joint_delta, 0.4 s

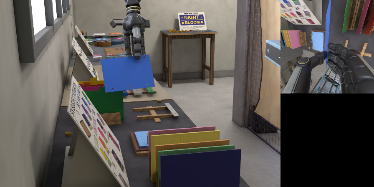R joints 26 41 35 95 6 56 75, 735 103 292, -11 44 -89, 22 -86 -46, 0, tips 0 -10 175, 30 9 177, 0 9 177, -30 9 177. Torso joints 588. Camera 561 1594 526, 11 -96 -26, -99 -10 -2

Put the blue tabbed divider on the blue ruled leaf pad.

R590606590602632429360500t500518490i500490496m500490496r500490496
